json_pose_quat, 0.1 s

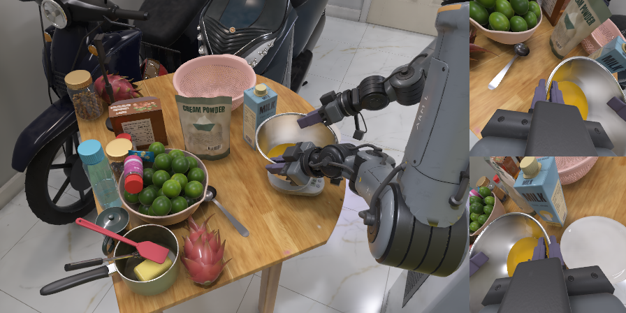R 256 -108 887, 76 7 -64, -10 -97 -23, 10. L 280 84 888, 73 -25 -64, -12 -97 23, 12. Base. Camera 124 706 1597, 27 -63 -73, -92 -39 0
{"right": {"position": [0.256, -0.108, 0.887], "rotation": [0.085, -0.902, 0.097, -0.413], "gripper": 0.010}, "left": {"position": [0.280, 0.084, 0.888], "rotation": [0.132, 0.906, -0.010, 0.403], "gripper": 0.012}, "base": [0.000, 0.000, 0.000]}

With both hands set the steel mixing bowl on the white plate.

{"right": {"position": [0.253, -0.115, 0.887], "rotation": [0.088, -0.901, 0.101, -0.413], "gripper": 0.000}, "left": {"position": [0.279, 0.077, 0.888], "rotation": [0.133, 0.906, -0.002, 0.403], "gripper": 0.000}}
